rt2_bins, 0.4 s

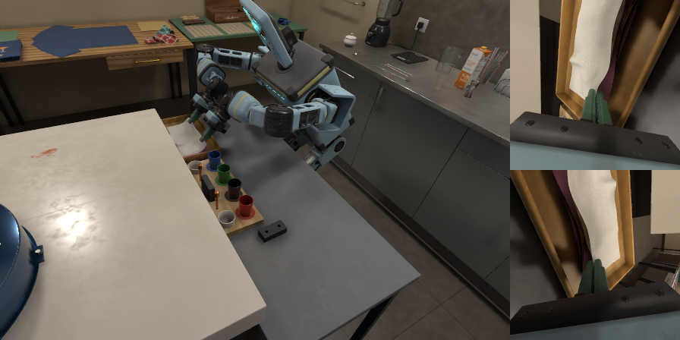R 568 -117 842, 67 0 -75, 75 0 67, 2. L 572 46 843, 67 0 -75, -75 0 -67, 2. Base. Camera 942 1078 1604, -41 -65 -65, -87 48 7

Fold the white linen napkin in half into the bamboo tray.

0 128 129 128 128 128 128 218 128 128 128 128 128 128 218 128 128 128
